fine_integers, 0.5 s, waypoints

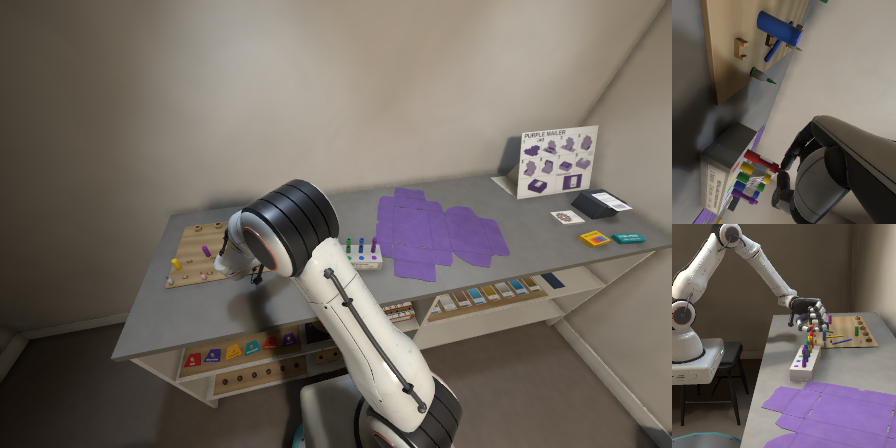R 571 39 926, -15 -97 -20, 99 -16 1, 0, tips 24 53 154, 26 78 156, 10 63 91, -14 59 82, -31 59 74. Base. Camera 21 138 1519, 70 -17 -69, -24 -97 0
57107,3920,92568,14841,12537,-12030,0,2440,5340,15431,2605,7847,15627,958,6286,9127,-1421,5926,8185,-3086,5887,7440,0,0,0

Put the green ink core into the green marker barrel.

57144,3932,92789,14847,12532,-12041,604,2435,4734,15433,2505,8647,15627,941,6203,9884,-1409,5819,8871,-3089,5625,7967,-6,12,-1
